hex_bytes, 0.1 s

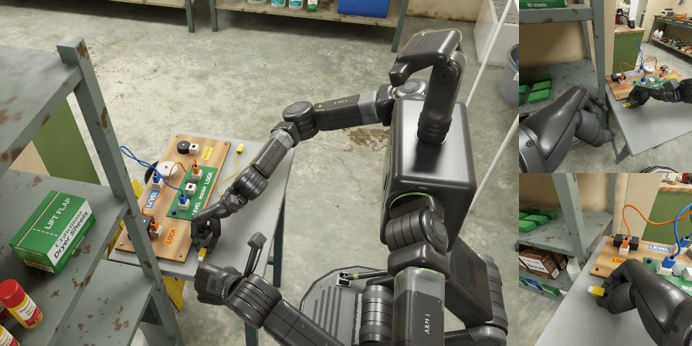R -161 1035 677, -12 82 -56, -97 0 22, 6, tips 16 31 125, 15 60 126, 6 44 74, -10 40 66, -22 39 59. L -88 874 509, 13 82 56, 97 0 -22, 23, tips 15 -20 124, 15 -73 126, 6 -43 74, -10 -40 66, -21 -39 59. Base. Camera 1910, -1 74 68, 100 1 0

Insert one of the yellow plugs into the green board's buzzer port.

8408087857EF7B779FFFF8048257EF8077D87EF8008007F38008007F38058007F3800800800800800800C31800800800800800800800800800800800800800800800800800800
